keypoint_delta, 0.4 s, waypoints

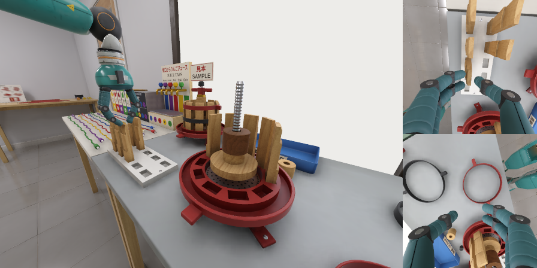R 254 38 90, 0 100 0, -88 0 -48, 44, tips 0 -31 145, 12 30 146, -12 30 147. L -237 97 399, 0 100 -1, 66 0 75, 16, tips 0 17 146, 12 -16 147, -12 -16 147. Base. Head 27 20. Camera 252, 0 34 94, 100 0 0

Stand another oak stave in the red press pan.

R499500500505500502497500498t500499500i500501500m500501499 L501525500489499488510499512t500496500i500504500m500504500 B500500500
